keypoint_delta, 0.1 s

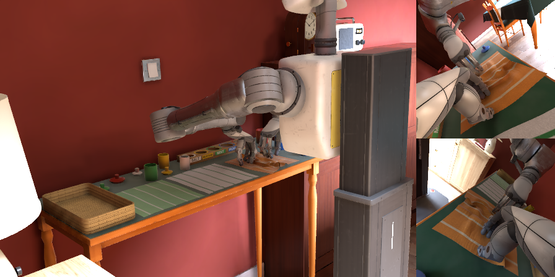R 247 578 2004, 0 100 0, -74 0 -67, 26, tips 15 29 134, 25 71 135, 6 72 135, -11 74 132. L 125 577 1908, 0 100 0, -74 0 -67, 30, tips 15 -28 134, 25 -73 135, 6 -74 136, -11 -74 131. Base. Camera 596, -1 24 97, 100 4 0

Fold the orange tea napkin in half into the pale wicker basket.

R501500500503501503496501497t500499500i500502500m500501500r500500500 L501500500503501502496501496t500501500i500500500m500501500r500499500 B500500500
